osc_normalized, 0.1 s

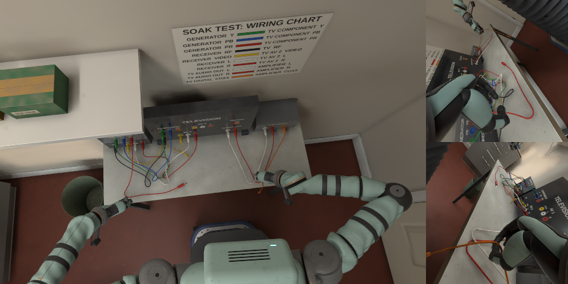R 386 -161 72, 20 -8 -98, 36 93 0, 0, tips 13 35 91, 16 42 92, 6 37 56. L 339 399 122, 38 12 -92, -30 95 0, 8, tips 15 -25 91, 15 -54 92, 5 -37 62. Base. Camera 226 63 1218, 28 -3 -96, -11 -99 0

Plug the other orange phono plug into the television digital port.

[0.000, 0.000, 0.000, 0.000, 0.000, 0.000, 0.99, 0.000, 0.000, 0.000, 0.000, 0.000, 0.000, 0.000, 0.000, 0.000, 0.000, 0.000, 0.000, 0.000, 0.000, 0.000, 0.80, 0.000, 0.000, 0.000, 0.000, 0.000, 0.000, 0.000, 0.000, 0.000, 0.000, 0.000, 0.000]
